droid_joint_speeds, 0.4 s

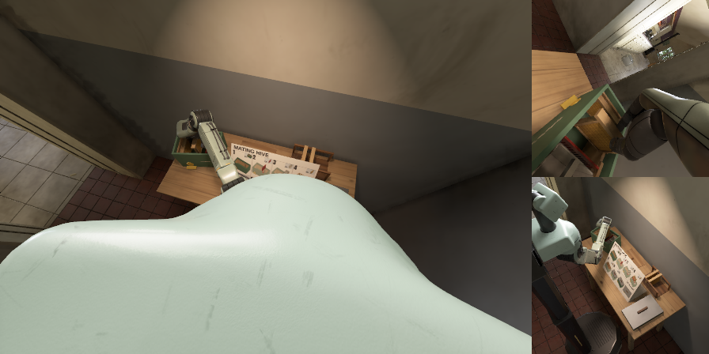R joints -42 29 73 24 -66 -73, 547 519 199, 40 9 -91, -24 97 -1, 6, tips 20 39 149, 21 73 150, 9 54 76, -13 52 67. Torso joints 809. Base. Camera 87 15 966, 39 10 -91, 25 -97 0

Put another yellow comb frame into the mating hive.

[0.01, 0.01, -0.23, 0.05, 0.15, -0.08, 1.00, -0.003, 0.002, -0.001, 0.000, 0.000, 0.000, 0.000, 0.000, 0.000, 0.000, 0.000, 0.000, 0.000, 0.000, 0.000, 0.000]
